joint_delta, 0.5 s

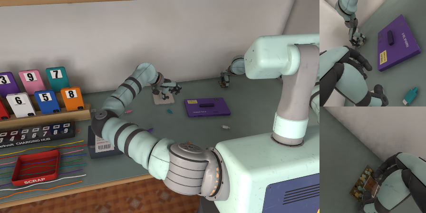R joints 99 49 -88 62 85 -60 72, 753 -218 0, 0 0 -100, 99 -14 0, 17, tips 14 19 91, 14 60 91, 5 37 62. L joints 80 59 -51 86 128 -69 -20, 611 125 72, 4 -17 -98, -25 95 -18, 19, tips 14 -17 90, 14 -62 91, 6 -37 62. Torso joints 127. Base. Camera -170 377 683, 75 -19 -63, -23 -97 1

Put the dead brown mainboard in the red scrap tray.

R500500500500500500500493t501504499i501494500m500500500 L500500500500500500500499t500500500i500500500m500500500 B500500500
